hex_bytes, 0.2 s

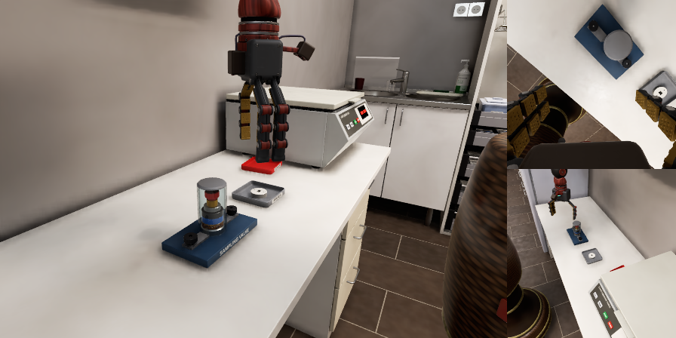R 8 159 542, 0 100 0, -30 0 95, 132. Base. Camera 1112, 1 34 94, 100 -2 0

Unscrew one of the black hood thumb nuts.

81587485D7FC81DD5A4DA800800800
